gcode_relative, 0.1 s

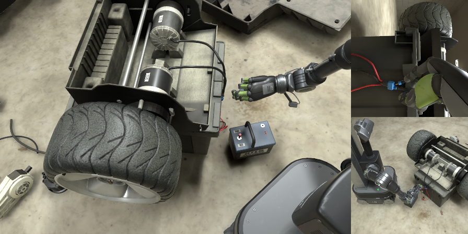R 501 -161 268, 80 24 -55, 0 92 39, 24, tips 16 30 113, 26 70 114, 7 70 114, -12 46 64, -26 44 59. Camera 172 295 1119, 42 -23 -88, -63 -77 -10

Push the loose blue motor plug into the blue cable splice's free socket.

G91 G1 X0.6 Y0.6 Z-1.2 A3.9 B1.5 C-0.4 S23.9
